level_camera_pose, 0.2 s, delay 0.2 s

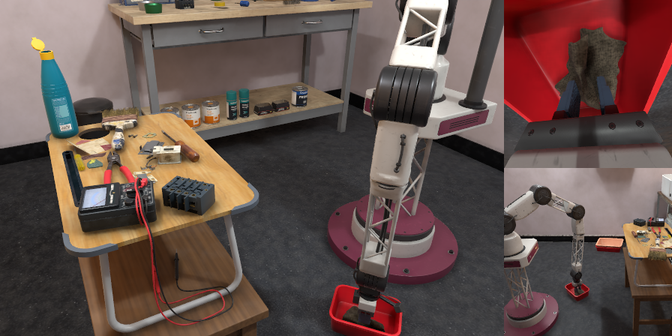R 391 1103 971, 0 100 0, -36 0 -93, 30. Camera 1155, 0 47 88, 100 0 0
R598776493500600500464500407030

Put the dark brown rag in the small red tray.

R598776493500600500464500407070
